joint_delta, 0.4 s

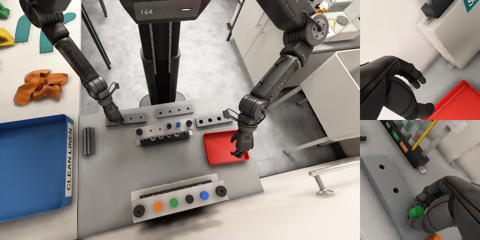R joints -37 43 -19 104 4 -18 26, 236 -268 38, 0 0 -100, 94 34 0, 16, tips 13 25 105, 20 53 106, 5 54 105, -8 34 56, -18 33 50. L joints 48 52 -81 102 26 -49 60, 510 204 193, 0 0 -100, -99 17 0, 34, tips 13 -16 104, 20 -63 106, 6 -63 105, -9 -34 55, -18 -33 50. Torso joints 928. Base. Camera 591 -86 829, -34 14 -93, 20 98 8

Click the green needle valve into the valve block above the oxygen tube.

R492505506515501493502484t502516495i499493497m500493497r500500497l501501497 L500500500500500500500501t500500500i500500500m500499500r500500500l500500500
